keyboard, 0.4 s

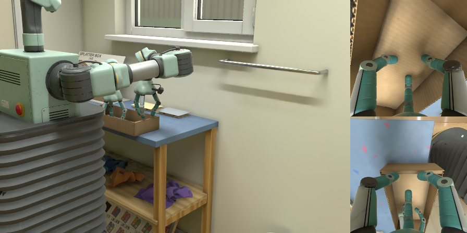R -121 402 1537, -1 100 0, -94 0 -33, 46, tips 0 -32 146, 27 14 146, -27 15 146. L -283 467 1674, 1 100 1, -32 -1 95, 57, tips 0 39 146, 30 -18 145, -30 -18 145. Base. Camera 483, 1 26 97, 100 -2 0

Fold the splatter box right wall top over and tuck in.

R> f10 s1 x2 thumb 0 2 0 index -3 0 0 middle 3 -1 -1 L> z7
